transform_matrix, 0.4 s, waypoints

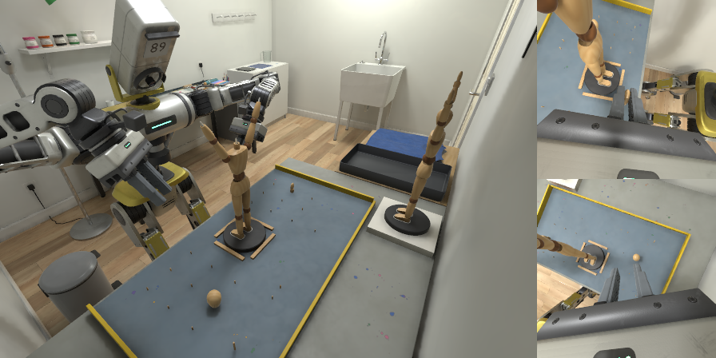R 458 -245 343, 41 29 -87, 57 -82 -1, 25. L 355 85 239, 1 -65 -76, -100 0 -1, 9. Base. Camera 867 -454 643, -49 68 -55, 82 58 -2
right matrix: 0.713 0.572 0.406 0.458 0.493 -0.820 0.289 -0.245 0.498 -0.006 -0.867 0.343; gripper: 0.025
left matrix: -0.003 -1.000 0.009 0.355 -0.762 -0.003 -0.647 0.085 0.647 -0.009 -0.762 0.239; gripper: 0.009
base: 0.000 0.000 0.000

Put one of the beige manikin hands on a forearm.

right matrix: 0.713 0.572 0.406 0.458 0.493 -0.820 0.290 -0.245 0.499 -0.006 -0.867 0.343
left matrix: -0.001 -1.000 0.002 0.358 -0.842 -0.001 -0.539 -0.009 0.539 -0.002 -0.842 0.351; gripper: 0.000
